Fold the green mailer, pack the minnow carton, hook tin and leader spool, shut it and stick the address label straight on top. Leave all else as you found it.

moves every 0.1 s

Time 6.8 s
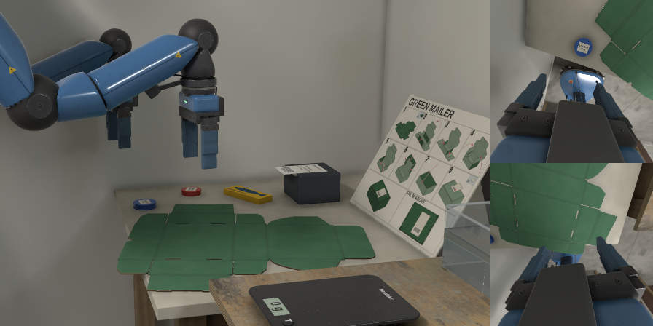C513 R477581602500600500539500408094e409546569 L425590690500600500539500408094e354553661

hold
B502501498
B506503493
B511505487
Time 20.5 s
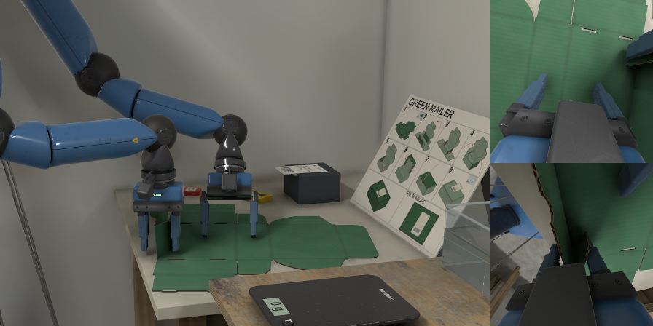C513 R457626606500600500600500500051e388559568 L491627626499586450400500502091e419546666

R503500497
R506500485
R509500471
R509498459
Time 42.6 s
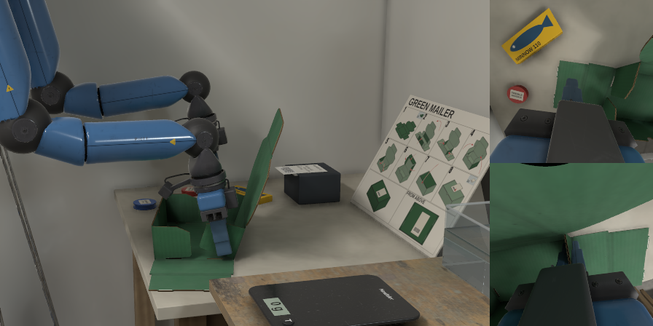C513 R489625597525597500499500400007e403557572 L484614687518598499499500400000e391557675

R497506500500500475500 L508526543500500523500
R498508500500500483500 L505526529501500515500
R498511500 L501527512501500506500
R499511500 L500519502
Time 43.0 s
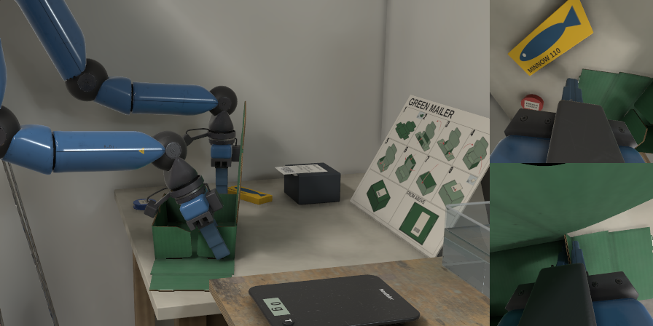C513 R489626598546589499498500400007e390559568 L486626697499600500498500400000e410551680

L501507500
R499510500500499502500 L503502500
hold
hold
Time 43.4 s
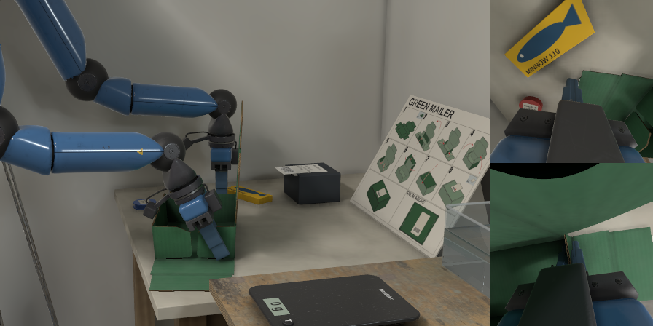C513 R489626598546589500499500400007e390559568 L486626697500600500499500400000e410551680

hold
hold
L501500500
L501499501
hold
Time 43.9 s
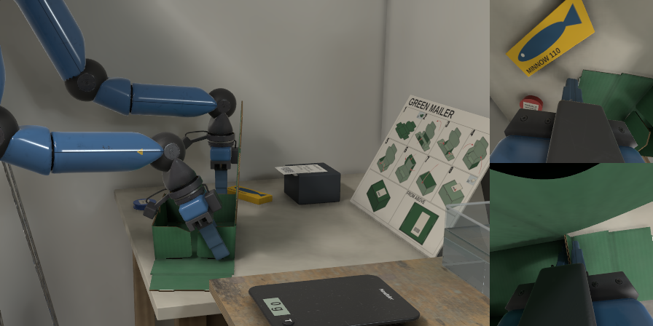C513 R489626598546589500499500400007e390559568 L486626697500600500499500400000e410551680

hold
hold
L502508499
L502514498
L502511494
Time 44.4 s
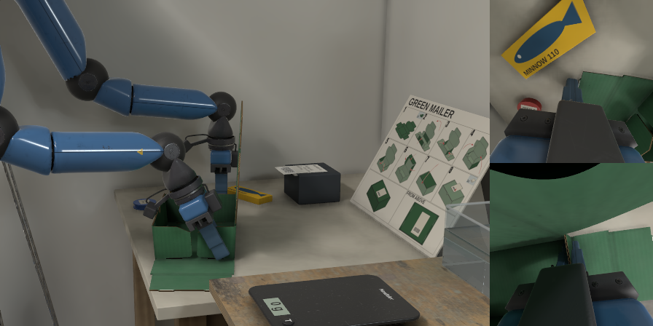C513 R489626598546589500499500400007e390559568 L486629697500600500499500400000e411550681

L501503491
L501500493
L501496495
L502488494499500501500
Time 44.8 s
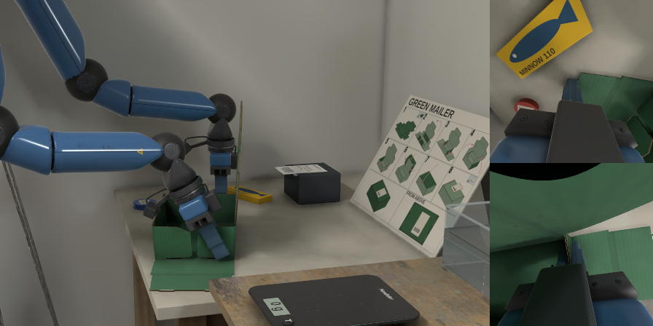C513 R489626598546589499498500400007e390559568 L486629695500600501499501400000e410551680

L502481491
L502476485
L502473478
L502475468
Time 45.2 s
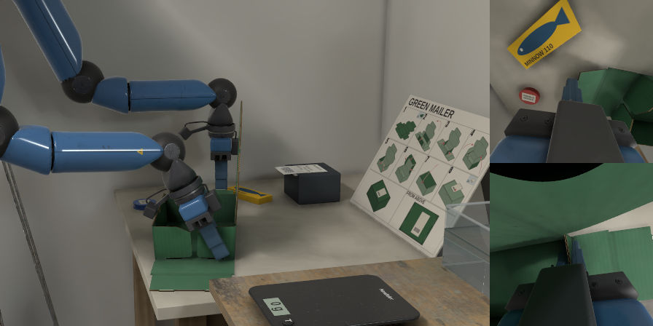C513 R489626598546589499498500400007e390559568 L486617691500600502499502400000e408552678

L502482467
L501498495
L500511528
L494521534
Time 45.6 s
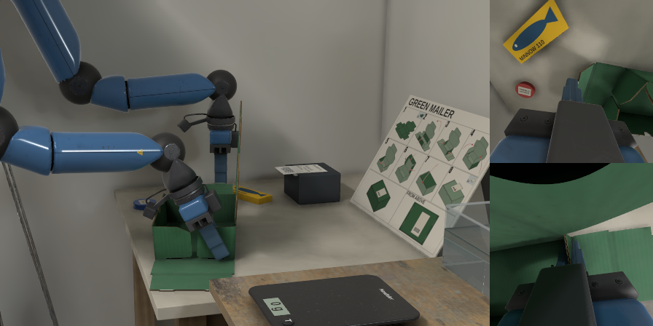C513 R489626598546589500499500400007e390559568 L486615690499600501499501400000e408552678

L486526524
L479528510
L477525498
L486511487
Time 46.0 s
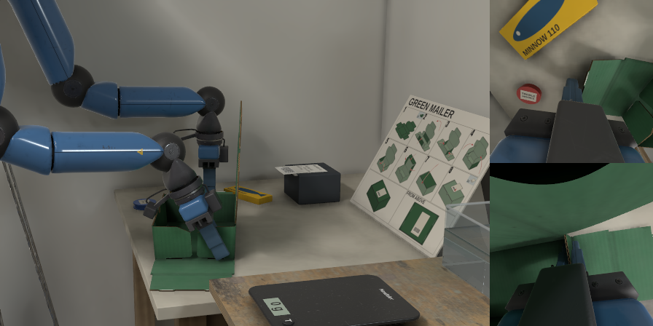C513 R489626598546589499499500400007e390559568 L477626695499600500499500400000e401554679

L497495479
L502483474
L502479470
L502483469
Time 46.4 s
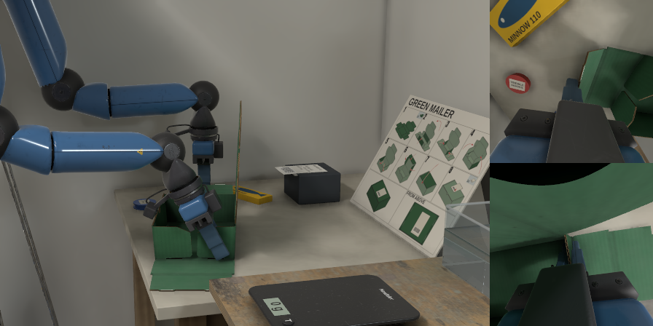C513 R489627598546589499498500400007e390559568 L476619686500600500499500400000e397556676

L502486472500500499500
L502482478500500492500
L502478484500500485500
L501478485499500482500
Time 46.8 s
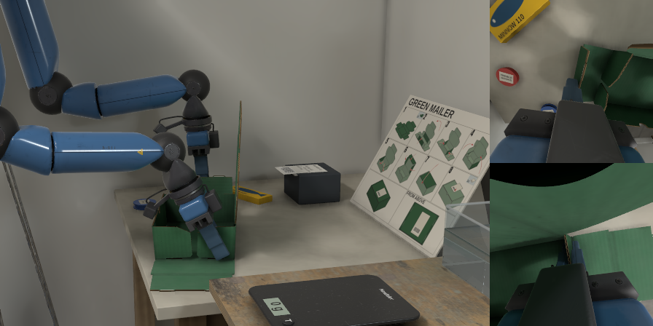C513 R489627598546589500499500400007e390559568 L476611676512599501499501400000e389558673

L501481483499500481500
L502484480500500480500
L502487479500500482540
L502493487500500489540
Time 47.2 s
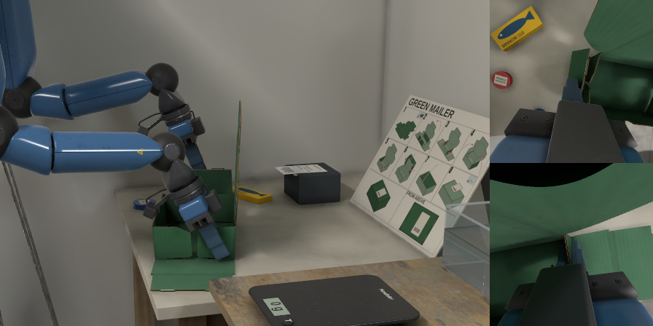C513 R489627598546589500499500400007e390559568 L475603668540592500499500400000e373559672

L502498496499500496540
L502501500499500500540
L502502500500501501540
L502502500500500500540
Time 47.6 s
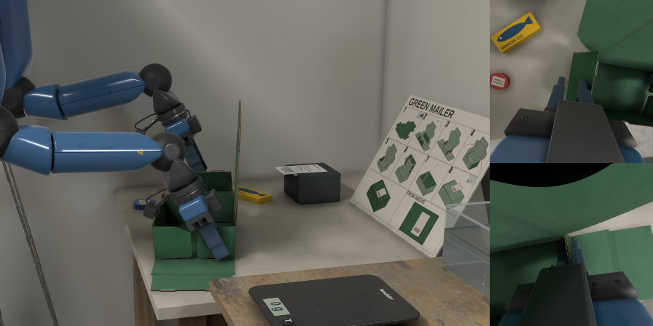C513 R489627598546589500499500400007e390559568 L475602667543590500499500400027e371559672

L502501500500500500540
L502501500500500500540
L502502500500500501531
hold
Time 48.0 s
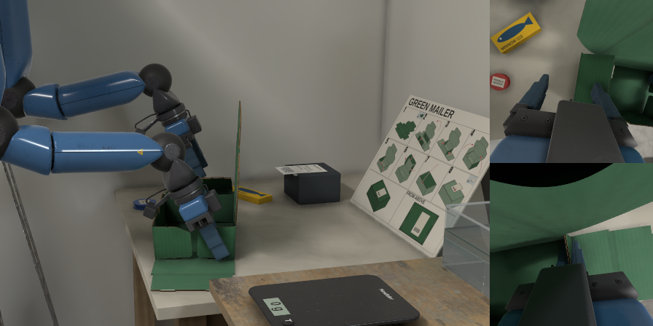C513 R489627598546589500499500400007e390559568 L475602667543590500499500400085e371559672

hold
L502501500500500500500
L502502499499500499500
L502504496492500498500
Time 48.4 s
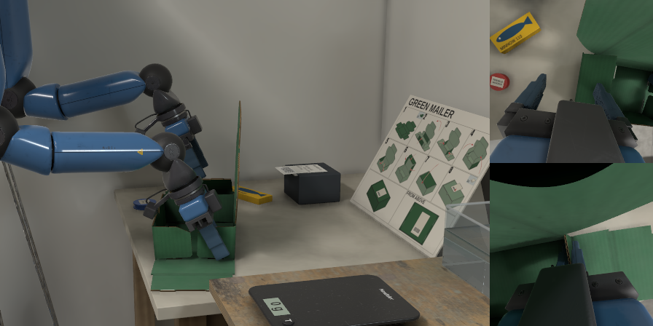C513 R489627598546589500499500400007e390559568 L475602667543590499499500400094e371559672

L502507492485499496500
L501509489483499494500
L501510487482499493500
L501510486482499494500
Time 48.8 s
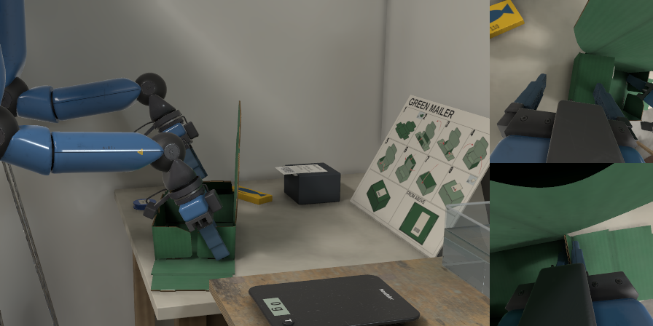C513 R489627598546589500499500400007e390559568 L475605663549585481499478402094e366559672

L501510485482498496500
L501510485482498496500
L501509487484498496500
L502506493490499498500
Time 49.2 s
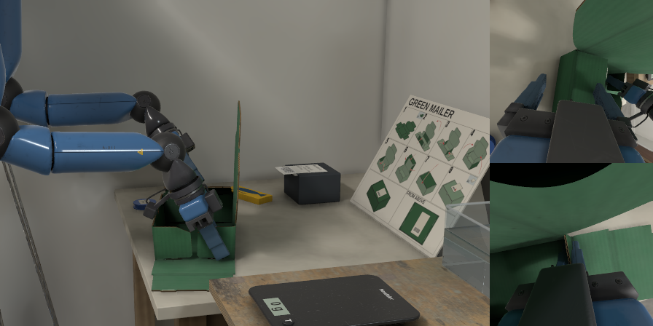C513 R489627598546589500499500400007e390559568 L475609657556573460500452412094e363559671

L502502497
hold
L502501500500500500460
L502502500500500500460
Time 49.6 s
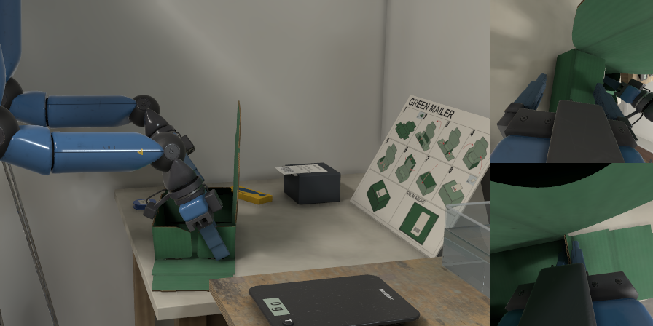C513 R489627598546589500499500400007e390559568 L475610655557569456499447415094e363559671

L502502500501500500460
hold
L502501500500500501460
L502501500500500501470
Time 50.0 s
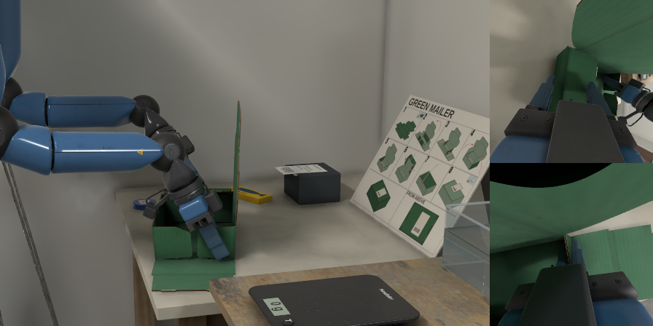C513 R489627598546589500499500400007e390559568 L475610655557569456499447415056e363559671

hold
L502502501
hold
hold
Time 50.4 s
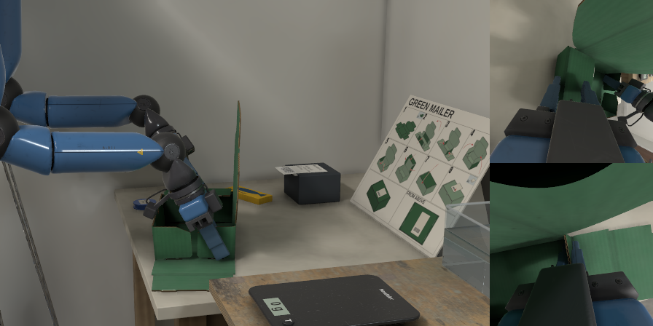C513 R489627598546589500499500400007e390559568 L475610655557570456499447415042e363559671

L502502499502500500500
L503507497508500500500
L505513495515500501500
L506516495518500501500
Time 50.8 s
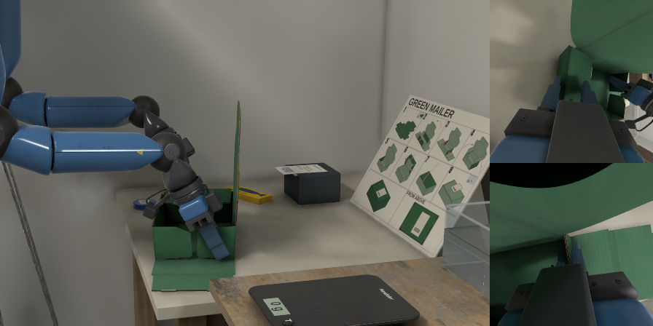C513 R489627598546589500499500400007e390559568 L475612654557574464499457410041e363559672

L506517497518500500500
L506518498518500500500
L507520498519500501500
L508518499519500501500
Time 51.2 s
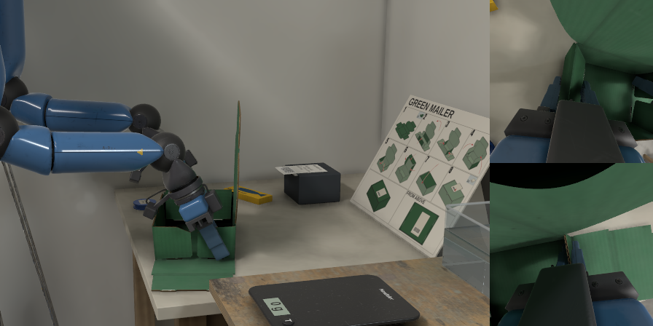C513 R489627598546589500499500400007e390559568 L477618653557580483499480402041e367559673

L508515500517500500487
L505509504511500500500
L503503507
L501501507
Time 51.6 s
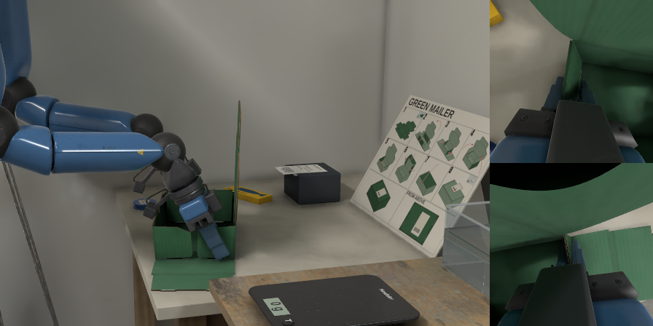C513 R489627598546589500500500400007e390559568 L480623653557582499499500400033e370559673

L500500506500500500490
L500500505500500500490
L500500503500500499490
L500501502501500500490
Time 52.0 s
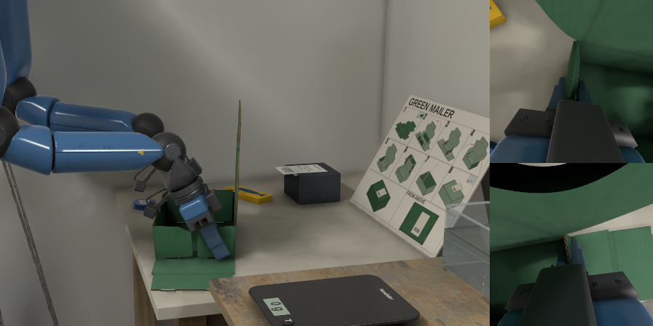C513 R489627598546589500500500400007e390559568 L480623654557582499499499400024e370559673

L500501501501500500490
L501500500501500500490
L501500500501500500490
L502501500501500500490
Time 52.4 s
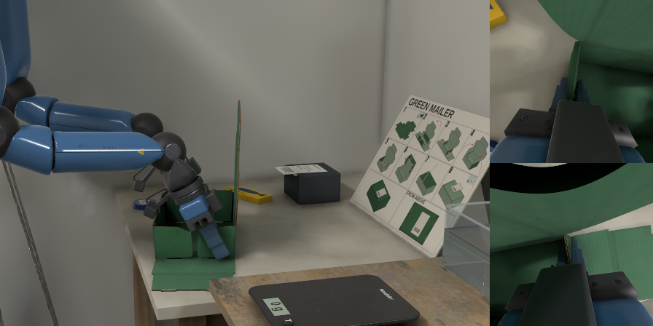C513 R489627598546589500499500400007e390559568 L479623655557582499499499400018e370559673

L502501499501500500491
L502501499501500500491
L502501498501500500492
L502501498
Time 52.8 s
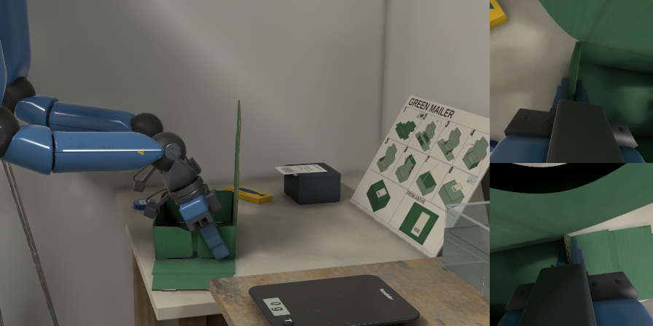C513 R489627598546589500499500400007e390559568 L479623655557582499499500400016e370559673

hold
hold
hold
hold
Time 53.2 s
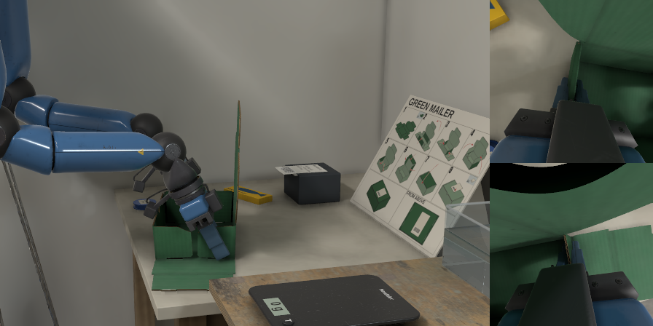C513 R489627598546589500499500400007e390559568 L479623655557582500500500400015e370559673

hold
hold
hold
hold
